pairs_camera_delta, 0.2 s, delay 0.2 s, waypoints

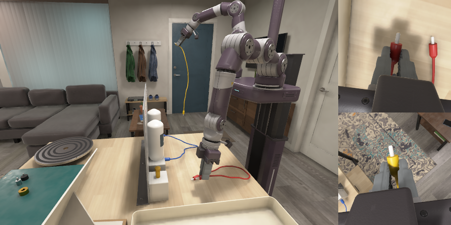R 77 -549 1312, -59 62 52, 43 -30 85, 15. L 141 250 658, -14 97 21, -18 -24 95, 15. Base. Camera 540, -1 -95 -33

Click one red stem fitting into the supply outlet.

R: position x=+0 y=+0 z=+0 rotation rx=-0.6 ry=+0.4 rz=-0.2 grip=-15 | L: position x=-90 y=+20 z=+8 rotation rx=+2.7 ry=+2.4 rz=+5.0 grip=-15 | base forward=+0 left=+0 turn_left=+0.0
